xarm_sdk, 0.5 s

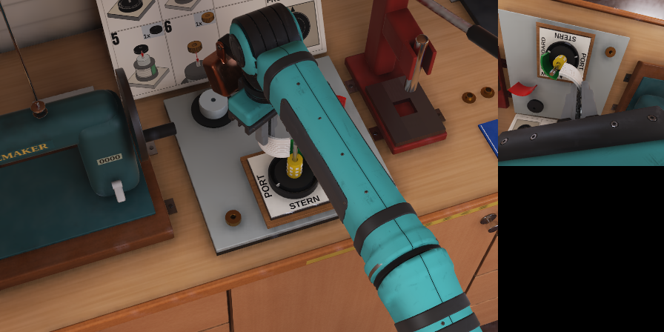R 718 182 184, 0 0 -100, -54 84 0, 4. Camera -4 323 1222, 54 -8 -84, -17 -99 -1
arm.set_servo_cartesian([717.6, 182.2, 183.8, -179.7, 0.1, -147.3])
arm.set_gripper_position(33)

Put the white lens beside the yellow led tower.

arm.set_servo_cartesian([685.2, 127.3, 165.1, -179.8, -0.2, -88.9])
arm.set_gripper_position(3)
